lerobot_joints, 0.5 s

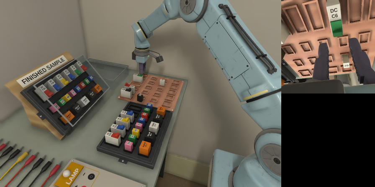R joints 41 51 5 73 -22 66 -56, 552 -394 930, 0 0 -100, 4 -100 0, 29. Torso joints 532. Base. Camera 265 350 1351, 30 -77 -57, -93 -37 1
{"j1.pos": 41.0, "j2.pos": 51.0, "j3.pos": 4.5, "j4.pos": 72.7, "j5.pos": -22.3, "j6.pos": 66.3, "j7.pos": -56.0, "grip.pos": 41, "t1.pos": 531.7, "forward.pos": 0.0, "left.pos": 0.0, "turn_left.pos": 0.0}

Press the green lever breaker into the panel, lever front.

{"j1.pos": 40.3, "j2.pos": 53.3, "j3.pos": 4.2, "j4.pos": 69.6, "j5.pos": -22.6, "j6.pos": 67.2, "j7.pos": -55.6, "grip.pos": 41, "t1.pos": 531.7, "forward.pos": 0.0, "left.pos": 0.0, "turn_left.pos": 0.0}
